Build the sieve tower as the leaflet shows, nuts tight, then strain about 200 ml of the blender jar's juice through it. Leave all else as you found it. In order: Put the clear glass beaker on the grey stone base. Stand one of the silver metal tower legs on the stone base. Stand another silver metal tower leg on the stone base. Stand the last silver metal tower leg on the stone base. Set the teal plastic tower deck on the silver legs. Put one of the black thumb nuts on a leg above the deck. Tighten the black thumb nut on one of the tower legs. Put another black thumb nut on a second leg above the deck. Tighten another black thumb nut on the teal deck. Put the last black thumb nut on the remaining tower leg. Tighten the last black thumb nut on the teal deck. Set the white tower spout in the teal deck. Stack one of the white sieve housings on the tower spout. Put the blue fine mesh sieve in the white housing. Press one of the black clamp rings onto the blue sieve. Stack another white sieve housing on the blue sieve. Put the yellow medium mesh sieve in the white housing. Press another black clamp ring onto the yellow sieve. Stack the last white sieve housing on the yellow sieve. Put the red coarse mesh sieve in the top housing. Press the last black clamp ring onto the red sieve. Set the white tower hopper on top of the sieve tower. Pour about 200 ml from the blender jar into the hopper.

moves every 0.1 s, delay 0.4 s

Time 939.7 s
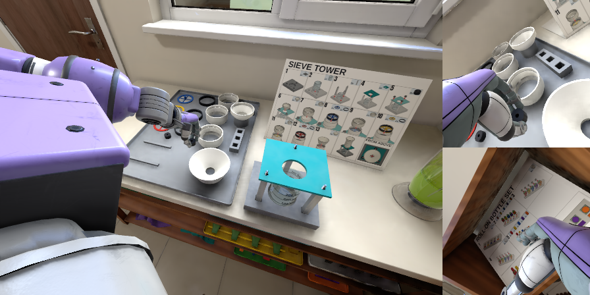C546 R583602196561500579579500439096t515488623i521606624m504606625r487607622e490567130 L477603359500600500465500407019t515471624i524437625m506436625r490459559e403522310 E550546

L552480500501486500500
L551480494501486501500e558513527
L550480487500486501500e562507522
L548479480500486500500e562503517
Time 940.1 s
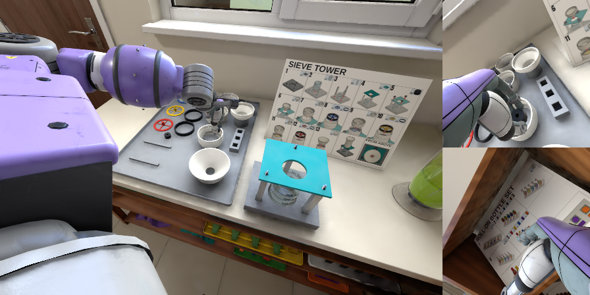C546 R583602196561500579579500439096t515488623i521606624m504606625r487607622e490567130 L499594364500600499483499401019t515471624i524437625m506436625r490458556e418531326 E550546

L546480474501486500500
L543482470500487501500e562497506
L543482466500487500500e563486501
L540485462500487500500e560474496
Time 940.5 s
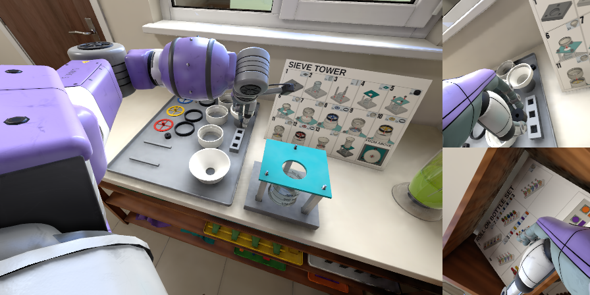C546 R583602196561500579579500439096t515488623i521606624m504606625r487607622e490567130 L524584358500600499507499400019t515471624i524437625m506436625r490458556e450538339 E550546

L536489458500488500500e556465491
L528495464500490500500e545471489
L519504476500493500500e531481490
L509508488e516492494
